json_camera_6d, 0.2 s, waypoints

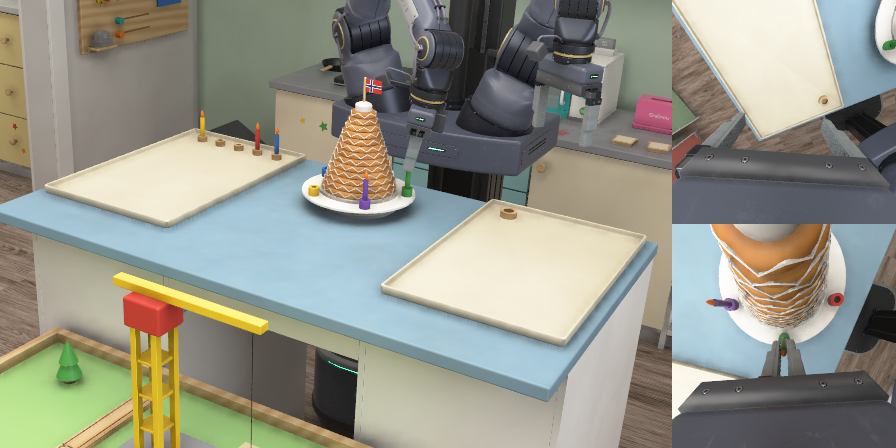R 139 -114 1863, -21 89 41, 17 -37 91, 9. L 387 -162 1690, -5 92 39, -49 -36 79, 110. Base. Camera 704, 5 -92 -39
{"right": {"position": [0.139, -0.114, 1.863], "rotation": [-0.962, -0.263, 0.076, 0.174, -0.374, 0.911], "gripper": 0.009}, "left": {"position": [0.387, -0.162, 1.690], "rotation": [-0.868, 0.153, -0.472, -0.494, -0.357, 0.793], "gripper": 0.110}, "base": [0.000, 0.000, 0.000]}

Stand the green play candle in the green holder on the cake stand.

{"right": {"position": [0.139, -0.100, 1.869], "rotation": [-0.959, -0.270, 0.084, 0.186, -0.377, 0.907], "gripper": 0.020}, "left": {"position": [0.387, -0.162, 1.691], "rotation": [-0.868, 0.153, -0.472, -0.494, -0.353, 0.795], "gripper": 0.110}, "base": [0.000, 0.000, 0.000]}
